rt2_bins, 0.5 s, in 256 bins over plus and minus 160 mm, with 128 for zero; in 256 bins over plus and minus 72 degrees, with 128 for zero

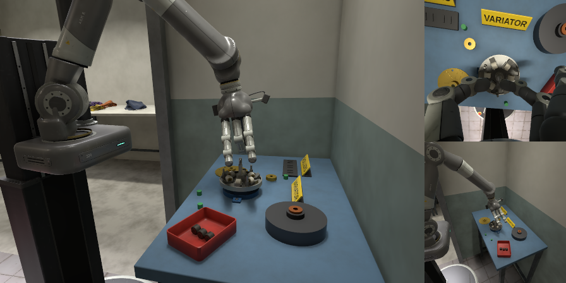R 548 196 126, 21 1 -98, 22 -97 4, 16, tips 0 -21 158, 30 116 164, 0 18 160, -30 118 163. Base. Camera 781 -529 361, -41 87 -26, 91 41 -4

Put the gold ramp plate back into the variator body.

0 99 168 113 126 137 221 228 128 128 128 128 130 126 128 128 128 128 129 128 128 128 128
